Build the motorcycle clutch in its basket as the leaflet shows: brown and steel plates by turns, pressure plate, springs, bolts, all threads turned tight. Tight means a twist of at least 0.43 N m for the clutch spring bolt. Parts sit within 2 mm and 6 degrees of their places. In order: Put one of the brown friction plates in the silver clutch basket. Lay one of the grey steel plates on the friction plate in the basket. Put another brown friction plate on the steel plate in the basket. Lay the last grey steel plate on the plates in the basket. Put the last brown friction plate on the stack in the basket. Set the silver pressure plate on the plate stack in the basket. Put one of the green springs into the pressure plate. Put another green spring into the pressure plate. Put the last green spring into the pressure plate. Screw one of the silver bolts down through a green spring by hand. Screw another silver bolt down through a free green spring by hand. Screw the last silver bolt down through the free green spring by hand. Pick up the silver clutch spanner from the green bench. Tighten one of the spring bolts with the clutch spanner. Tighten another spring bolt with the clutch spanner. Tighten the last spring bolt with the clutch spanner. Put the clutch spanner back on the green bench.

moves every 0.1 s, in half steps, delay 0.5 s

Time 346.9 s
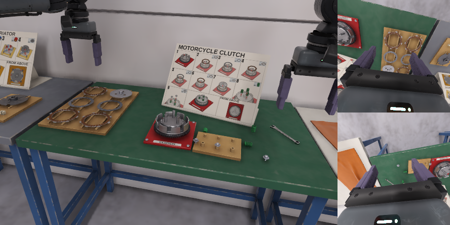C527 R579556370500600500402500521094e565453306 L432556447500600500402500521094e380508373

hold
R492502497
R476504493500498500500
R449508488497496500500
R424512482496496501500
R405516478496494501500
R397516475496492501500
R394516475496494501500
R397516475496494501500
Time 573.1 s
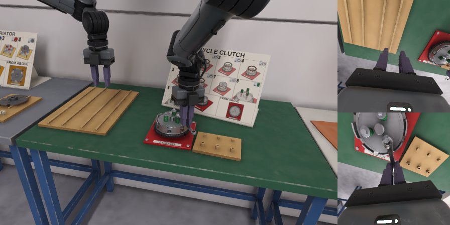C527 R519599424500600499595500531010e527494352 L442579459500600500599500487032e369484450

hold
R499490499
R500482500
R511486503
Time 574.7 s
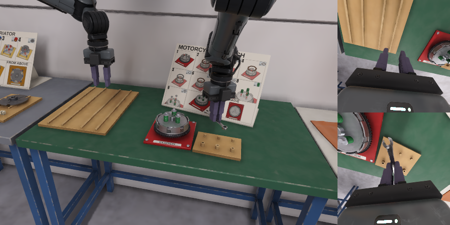C527 R546596428500600499595500531010e529494353 L442579459500600500599500487032e369484450

R585500520e515528555
R586500519500498500500e522528557
R588500520e532526555
R588506520e542524554
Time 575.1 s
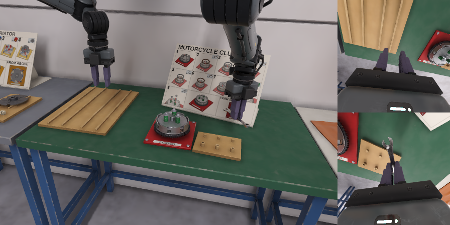C527 R566596433500600500595500532010e527499361 L442579459500600500599500487032e369484450

R588516520e550520554
R588534520e566518553
R585552520e579514552
R579562518
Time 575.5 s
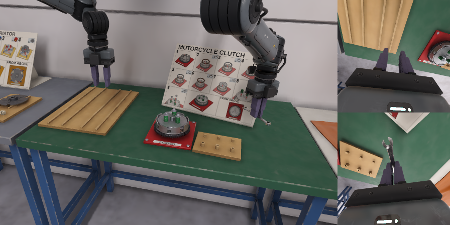C527 R585596437500600500594500533010e530505373 L442579459500600500599500487032e369484450

R569566516
R548560512
R527546504
R508532500500498500500
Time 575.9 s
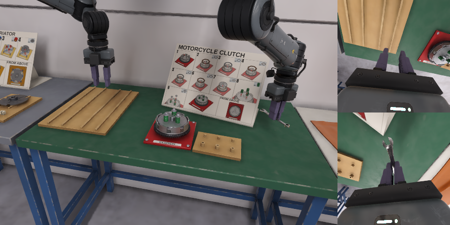C527 R604602442500600500594500533010e542510385 L442579459500600500599500487032e369484450

R503520500
R500512500
R500508500
R500504500
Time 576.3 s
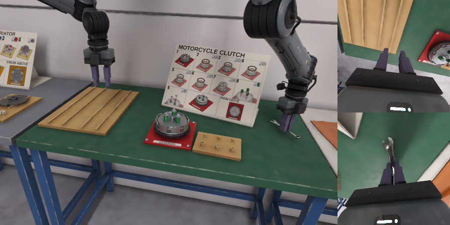C527 R617616445500600500594500533010e559510396 L442579459500600501599500487032e369484450

R500500500500500500520
hold
hold
hold
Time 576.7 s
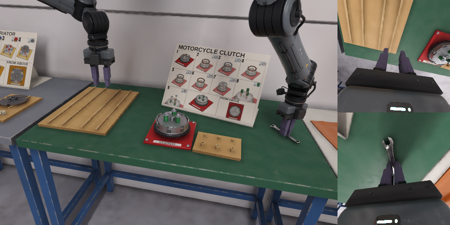C527 R618620445500600500594500534010e563510400 L442579459500600500599500487032e369484450

hold
hold
hold
hold
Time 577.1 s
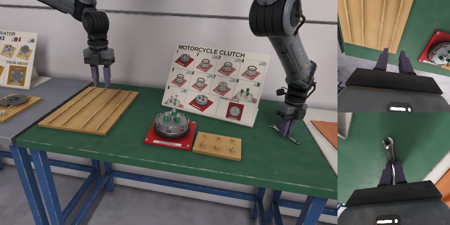C527 R618620445500600500594500534020e563510400 L442579459500600500599500487032e369484450

R500486500500500500530
R500468500
R500442500
R500420500
R500408500e462502476
R500408500
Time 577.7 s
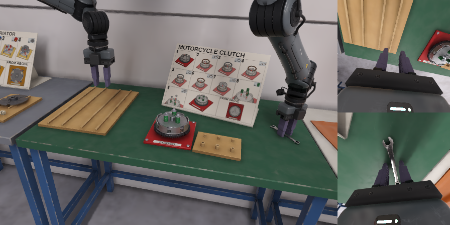C527 R618620445500600500594500534030e563510400 L442579459500600500599500487032e369484450

R501418499
R499436501
R499462501
R501484501
